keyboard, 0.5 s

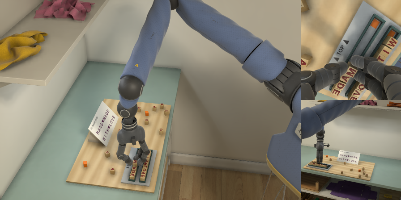R -57 1064 1109, 8 100 -1, 95 -8 30, 7, tips 0 -17 176, 15 9 176, -15 15 178. Base. Camera 1920, 0 57 82, 100 -1 0

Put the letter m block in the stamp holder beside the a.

> f6 s5 q1 l1 x7
